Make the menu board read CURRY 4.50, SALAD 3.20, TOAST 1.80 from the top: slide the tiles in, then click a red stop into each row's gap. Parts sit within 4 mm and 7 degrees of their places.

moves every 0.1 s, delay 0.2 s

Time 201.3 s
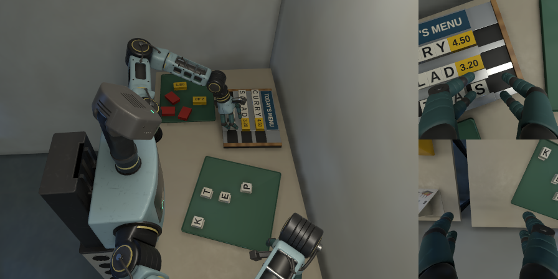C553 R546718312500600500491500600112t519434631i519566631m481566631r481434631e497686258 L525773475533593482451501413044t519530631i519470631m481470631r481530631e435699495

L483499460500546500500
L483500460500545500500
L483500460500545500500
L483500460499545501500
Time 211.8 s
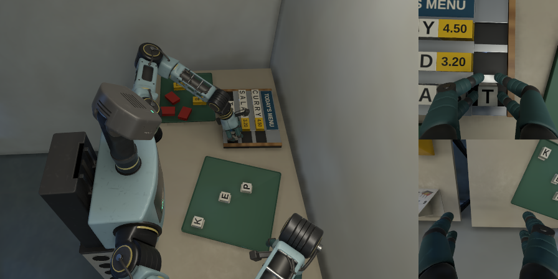C553 R546718312500600500491500600112t519434631i519566631m481566631r481434631e496686258 L530783470537593501504500400016t519517629i519486629m481476631r481523631e443705497

L498500532
L499499533
L499499529
L499499518
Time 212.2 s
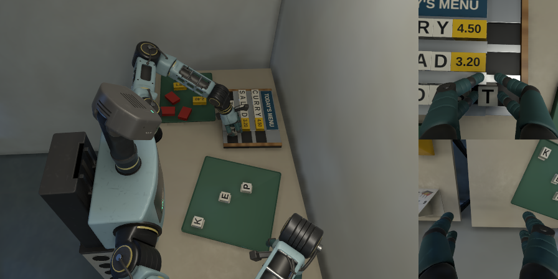C553 R546718312500600500491500600112t519434631i519566631m481566631r481434631e496686258 L530783480537593501504500400016t519517629i519486629m481476631r481523631e440703497

L499500509
hold
hold
hold
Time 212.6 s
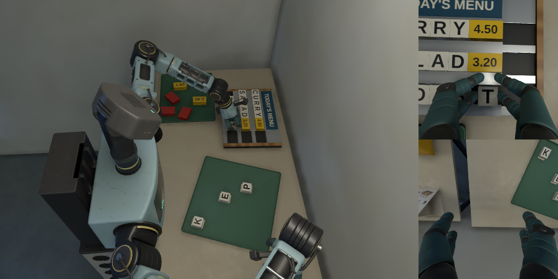C553 R546718312500600500491500600112t519434631i519566631m481566631r481434631e497686258 L530783485537593501504500400016t519517629i519486629m481476631r481523631e440702496

Lt500501500i500499500m500508498r500492498
Lt500506501i500493501m500503499r500498499
Lt500511502i500487502m500497500r500504500
Lt500511501i500486502m500495500r500506500
Lt500507501m500494501r500506501
L499499500
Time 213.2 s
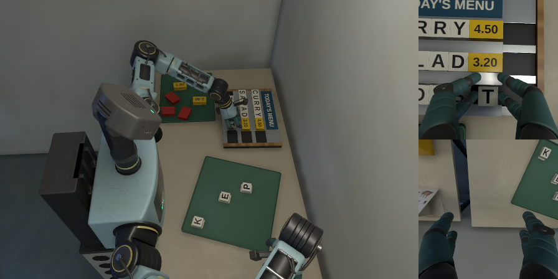C553 R546718312500600500491500600112t519434631i519566631m481566631r481434631e497686258 L530783485537593501504500400035t519526631i519476630m481474631r481526631e440702496

Lr500502500
Lm500499500
L499494499
L499483499
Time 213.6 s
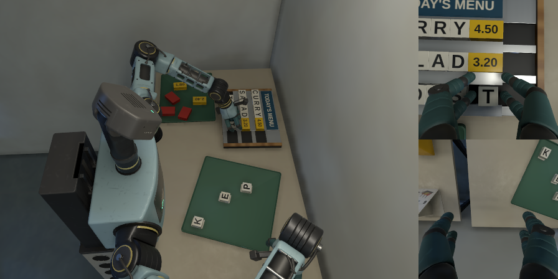C553 R546718312500600500491500600112t519434631i519566631m481566631r481434631e497686258 L530783485537593501504500400043t519529631i519471631m481470631r481530631e440702496

L497476502
L493476506500500502500
L485481514500499504500
L477486523500499505500e483491496
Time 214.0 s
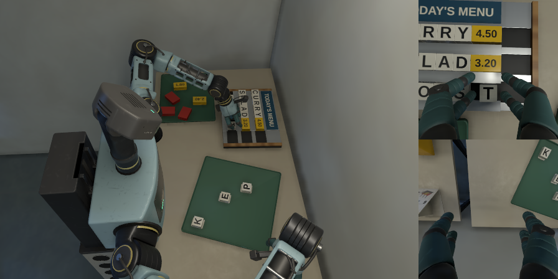C553 R546718312500600500491500600112t519434631i519566631m481566631r481434631e497686258 L528776486536593501504500400043t519529631i519471631m481470631r481530631e437700496

L468490533500499506500e477489494
L460494541500499507500e475489493
L455496546500499508500
L453498548500499508500
